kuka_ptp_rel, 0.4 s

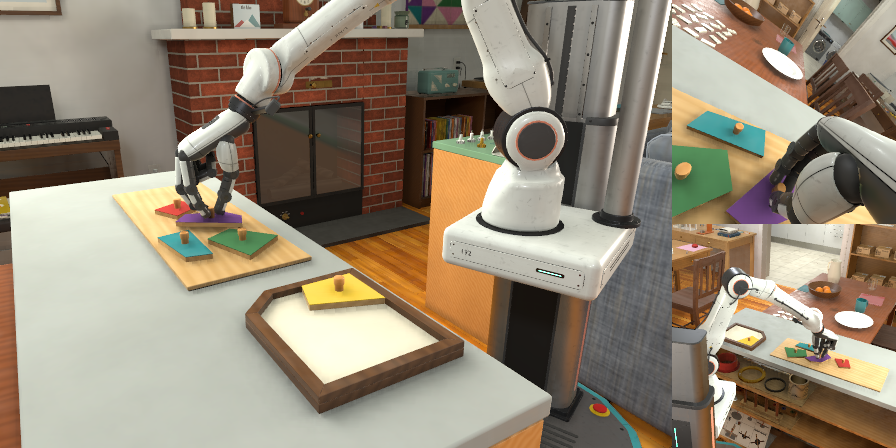R joints 58 18 107 28 28 -59, 454 -487 49, 0 0 -100, 82 -57 0, 6, tips 21 51 176, 33 79 178, 9 79 178, -13 58 82, -30 58 75. Torso joints 400. Camera 1090 338 369, -74 -59 -34, -62 78 -1

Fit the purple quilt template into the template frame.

PTP_REL {A1 -2.20, A2 -3.46, A3 -2.13, A4 -2.61, A5 12.61, A6 -11.00}
GRIP(0.0)
SET_thumb({thumb_x -0.7, thumb_y 1.5, thumb_z -0.3})
SET_index({index_x 0.2, index_y -1.1, index_z -0.5})
SET_ring({ring_x -0.4, ring_y 2.0, ring_z -1.6})
SET_little({little_x -0.8, little_y 1.4, little_z -1.5})
